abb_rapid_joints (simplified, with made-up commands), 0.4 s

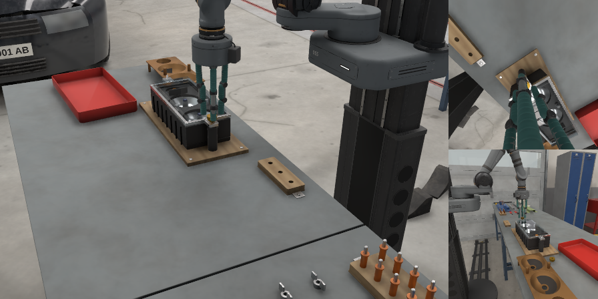R joints 28 -38 26 134 -6 23 -96, 469 -25 125, 1 0 -100, 98 17 1, 37. Torso joints 867. Base. Camera 946 1074 667, -37 -80 -48, -91 42 0
MoveAbsJ [27.9,-38.0,26.0,133.5,-5.6,23.0,-96.0], v10, fine, tool0;
g_MoveTo 37.4;
Set_torso [866.9];
Set_base [0.0,0.0,0.0];

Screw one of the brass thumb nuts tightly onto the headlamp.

MoveAbsJ [31.5,-43.2,28.4,131.5,-5.4,22.9,-129.8], v60, fine, tool0;
Set_base [0.0,-0.1,0.0];
